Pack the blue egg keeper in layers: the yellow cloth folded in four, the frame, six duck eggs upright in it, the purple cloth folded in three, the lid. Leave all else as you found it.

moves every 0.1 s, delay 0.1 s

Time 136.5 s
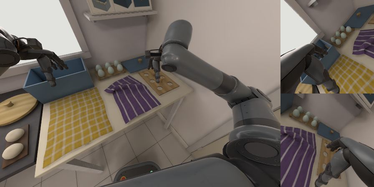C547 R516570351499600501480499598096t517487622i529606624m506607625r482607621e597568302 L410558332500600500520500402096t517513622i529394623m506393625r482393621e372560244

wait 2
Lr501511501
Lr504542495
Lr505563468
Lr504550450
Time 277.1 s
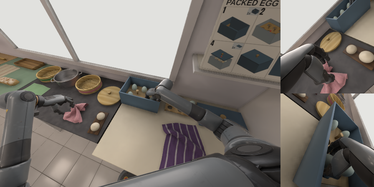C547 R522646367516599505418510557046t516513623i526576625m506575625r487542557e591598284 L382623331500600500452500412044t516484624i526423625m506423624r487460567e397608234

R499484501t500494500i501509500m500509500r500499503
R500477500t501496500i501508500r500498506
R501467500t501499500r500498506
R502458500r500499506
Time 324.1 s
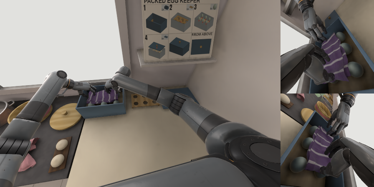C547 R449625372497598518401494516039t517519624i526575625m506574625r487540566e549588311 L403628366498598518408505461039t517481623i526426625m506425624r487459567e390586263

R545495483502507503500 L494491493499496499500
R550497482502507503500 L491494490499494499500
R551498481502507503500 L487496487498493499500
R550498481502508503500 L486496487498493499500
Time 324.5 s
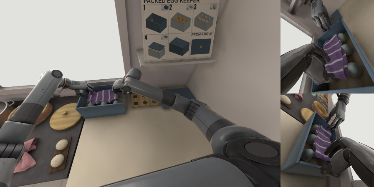C547 R465623366496597522403490523039t517519624i526574625m506574625r487540566e565593305 L400624363498599516411505456039t517481623i526426625m506425624r487459567e387585260

R551499481502508503500 L485497486498493499500
R552499483502508502500 L485498485498492499500
R552499486501508502500 L485498485499492498500
R553500489500508502500 L484498485499492498500
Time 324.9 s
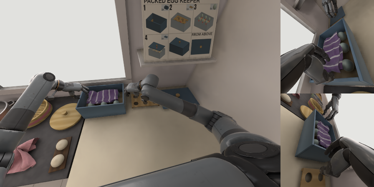C547 R489622357494596527408485535039t517519624i526574625m506574625r487540566e590596288 L393623356498599513417505445039t517481623i526426625m506425624r487459567e383586251

R554501493500509502500 L484499484498492499500e491496482
R554501497500509502500 L485499484497492499500
R553501501498508502500 L484499485498491499500
R553502505497508501500 L484499485498491499500
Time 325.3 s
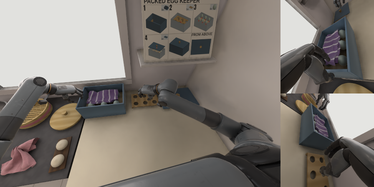C547 R512622355494596528413481546039t517519624i526574625m506574625r487540566e606590273 L387623349498599510424505435039t517481623i526426625m506425624r487459567e380585243

R553503511497509500500 L484499485498492499500
R552504515496509500500 L483499485498492499500
R550504519495509500500 L484499485498492499500
R548504523494508500500 L484499485498492499500
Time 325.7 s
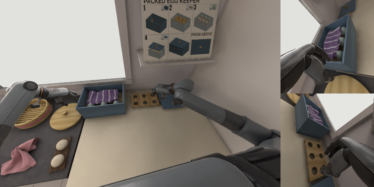C547 R535623359496597523420483558039t517519624i526574625m506574625r487540566e614581266 L380622343499600507434505425039t517481623i526426625m506425624r487459567e378584236

R547504526494508500500 L484499485498492500500
R545505528494508499500 L484499485498491500500
R545505530493508499500 L485498485498491499500
R544505531493508499500 L485499485498492499500
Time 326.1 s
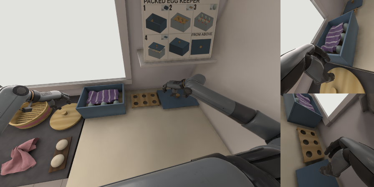C547 R555625370498599515428489568039t517519624i526574625m506574625r487540566e615576270 L373622336499600504444503417039t517481623i526426625m506425624r487459567e376582229

R544504531493507499500 L485499487498493499500
R543506530493507499500 L487499488498493500500
R539510527494507499500 L488499488498493500500
R534516523495506499500 L488500488498494500500
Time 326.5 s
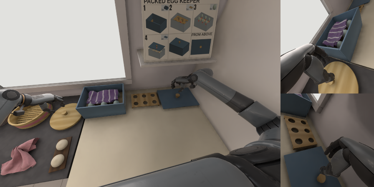C547 R572626382499600505435496575039t517519624i526574625m506574625r487540566e612576276 L367621331500600502452502412039t517481623i526426625m506425624r487459567e375581224

R523527516497504500500 L491502491499496499500
R512538508499502500500 L495504495499497499500
R504537502500501499500 L497505498
R501527501 L498505498500499500500
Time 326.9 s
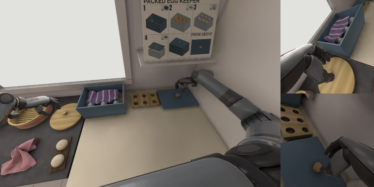C547 R583640389499600500440500580039t517519624i526574625m506574625r487540566e606582283 L363622327500600500459500409039t517481623i526426625m506425624r487459567e375581221

R500514500 L499504498
hold
hold
hold
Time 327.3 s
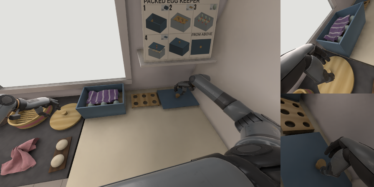C547 R583645389500600500440500580039t517519624i526574625m506574625r487540566e605583283 L363623327500600500459500409039t517481623i526426625m506425624r487459567e375581221

R500509500t500498500i500502500m500502500
R500519500t500493500i501506500m500507500
R500524500
R501522500m500504500
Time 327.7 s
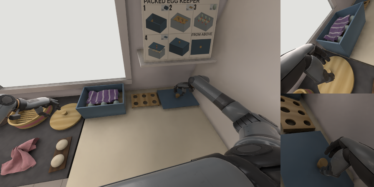C547 R583649389500600500440500580043t517517624i526577625m506577625r487540566e603585284 L363623327500600500459500409039t517481623i526426625m506425624r487459567e375581221

R501518500
R500514500i500501500
R500507500
hold
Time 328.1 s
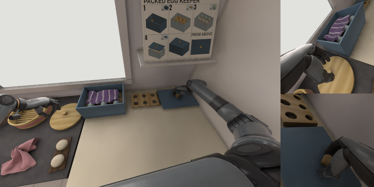C547 R583658389500600500440500580052t517512624i527581625m506581625r487540566e600588285 L363623327500600500459500409039t517481623i526426625m506425624r487459567e375581220

hold
Rt500503500i500497500m500497500
Rt500505500i500495500m500495500
Rm500495500
Rt500504500i500495500m500495500
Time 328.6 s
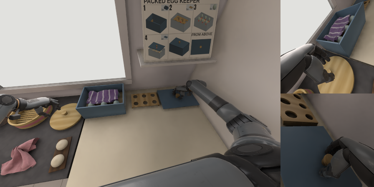C547 R583658389500600500440500580047t517514624i526578625m506578625r487540566e600588285 L363623327500600500459500409039t517481623i526426625m506425624r487459567e375581221

Rt500504500i499495500m500495500
Rt500504500i499495500m500495500
Rt500505500i499495500m500495500
Rt500505500i499494500m500495500
